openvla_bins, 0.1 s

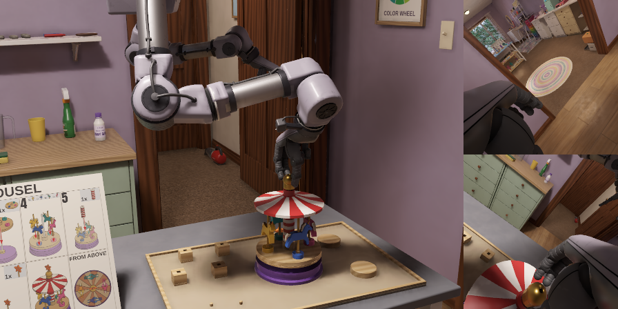R 129 51 1187, 2 96 28, -34 -26 90, 38, tips 15 20 124, 23 73 125, 5 73 125, -11 40 66, -27 38 59. L 137 -200 1776, 10 96 27, -99 11 -4, 96, tips 15 12 123, 26 -105 124, 5 -106 125, -16 -106 122, -40 -102 103. Base. Camera 612, -2 -96 -28

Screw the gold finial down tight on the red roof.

128 127 127 128 128 128 84 128 131 128 128 126 128 128 126 128 128 128 128 128 128 128 128 128 128 128 128 128 255 128 128 128 128 128 128 128 128 128 128 128 128 128 128 128 128 128 128
